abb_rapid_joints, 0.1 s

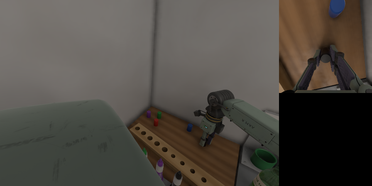R joints 11 96 -90 92 -84 90 -16, 677 316 826, 1 0 -100, 99 12 1, 23. Torso joints 611. Base. Camera 198 80 1364, 39 76 -52, 89 -46 0
MoveAbsJ [11.1,96.0,-89.7,91.9,-84.3,89.9,-16.1], vmax, fine, tool0;
g_MoveTo 23.3;
Set_torso [611.2];
Set_base [0.0,0.0,0.0];

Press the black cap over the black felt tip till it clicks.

g_MoveTo 13.9;
Set_base [-0.1,0.0,0.0];
